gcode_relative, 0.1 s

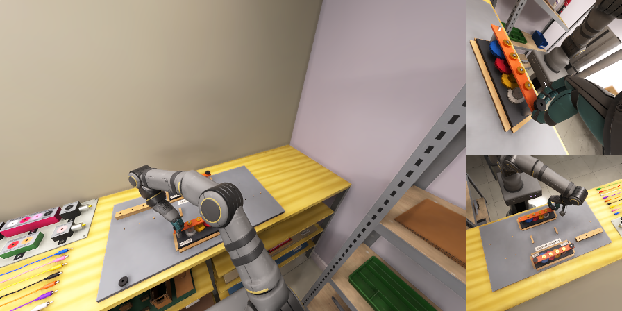R 409 170 96, -4 -2 -100, -90 -43 4, 22, tips 13 21 104, 20 56 105, 5 56 105. Base. Camera 20 122 625, 76 -35 -55, -42 -91 0

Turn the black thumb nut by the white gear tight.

G91 G1 X0.0 Y0.0 Z0.0 A0.0 B0.0 C0.0 S19.8
M100 (thumb) 0.0 1.0 1.0
M100 (index) -0.9 4.2 0.1
